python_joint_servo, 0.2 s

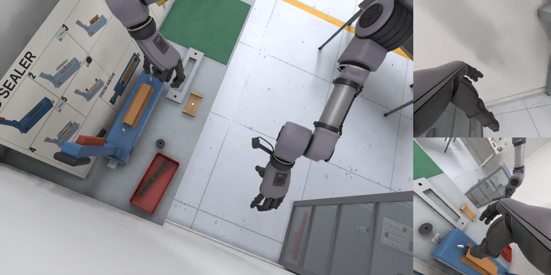R joints -30 46 117 67 -51 -73, 312 -355 116, 25 -9 -96, 25 97 -2, 63, tips 15 8 124, 24 86 125, 5 86 125, -11 40 66, -27 38 59. L joints 29 -16 35 148 31 -154, 567 -19 -4, 0 0 -100, -100 0 0, 96, tips 15 12 123, 26 -105 124, 5 -106 125, -16 -106 122, -40 -102 103. Torso joints 614. Base. Camera 674 -308 774, -29 14 -95, -10 98 18
right.servo_j([-0.522, 0.802, 2.049, 1.166, -0.891, -1.274])
right.gripper.move(0.063)
right.move_thumb(0.015, 0.008, 0.124)
right.move_index(0.024, 0.086, 0.125)
right.move_middle(0.005, 0.086, 0.125)
right.move_ring(-0.011, 0.040, 0.066)
right.move_little(-0.027, 0.038, 0.059)
left.servo_j([0.504, -0.281, 0.613, 2.578, 0.538, -2.685])
left.gripper.move(0.096)
left.move_thumb(0.015, 0.012, 0.123)
left.move_index(0.026, -0.105, 0.124)
left.move_middle(0.005, -0.106, 0.125)
left.move_ring(-0.016, -0.106, 0.122)
left.move_little(-0.040, -0.102, 0.103)
torso.move(0.614)
base.move(0.000, 0.000, 0.000)

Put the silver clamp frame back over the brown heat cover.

right.servo_j([-0.700, 0.673, 2.161, 0.975, -0.787, -1.293])
right.move_index(0.024, 0.085, 0.125)
right.move_little(-0.027, 0.037, 0.059)
left.servo_j([0.505, -0.282, 0.613, 2.575, 0.538, -2.683])
